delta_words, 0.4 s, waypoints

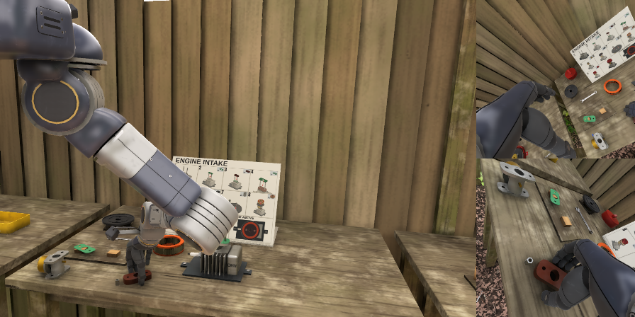R -264 518 961, -1 100 0, -54 0 84, 54, tips 15 13 125, 21 81 125, 4 81 125, -12 82 122, -27 84 109. L -450 10 986, 0 100 0, -18 0 -98, 96, tips 15 12 123, 21 -106 124, 4 -106 125, -13 -107 122, -28 -104 102. Base. Camera 533, 1 18 98, 100 -3 0

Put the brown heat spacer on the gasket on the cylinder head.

R right 0 close 11t500506500i500493500m500493500r500493500l500493500 L right 0 B500500500
